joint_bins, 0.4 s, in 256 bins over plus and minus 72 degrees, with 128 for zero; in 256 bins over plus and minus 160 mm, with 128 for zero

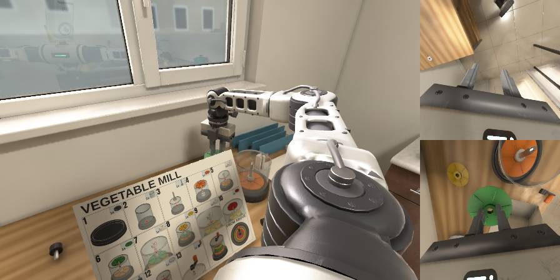R joints 90 89 -98 71 -88 83 75, 341 -626 982, 0 0 -100, -100 4 0, 25. L joints 94 63 -70 121 104 -109 91, 351 250 1138, 0 0 -100, -50 87 0, 49. Torso joints 476. Base. Head -62 29. Camera 83 -80 1375, 41 -77 -49, -88 -47 0

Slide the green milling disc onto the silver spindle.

124 150 130 143 127 126 140 2 128 128 128 128 128 128 128 113 128 128 128 128 128 128
